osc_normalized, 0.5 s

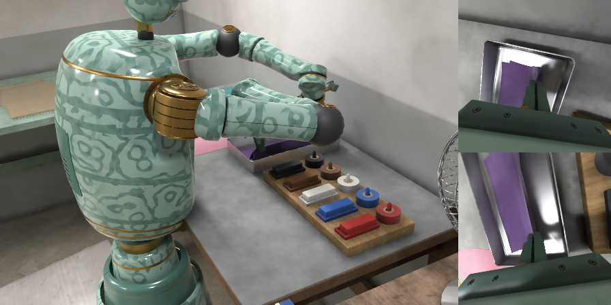R 400 30 52, 26 24 -93, 0 -97 -25, 2. L 583 30 51, 17 25 -95, 0 -97 -26, 2. Base. Camera -167 -1111 689, 34 83 -45, 91 -41 -8

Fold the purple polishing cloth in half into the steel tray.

[-0.003, -0.083, -0.120, 0.081, -0.001, -0.002, 0.97, -0.001, -0.080, -0.119, 0.083, 0.005, 0.003, 0.96, 0.000, 0.000, 0.000]
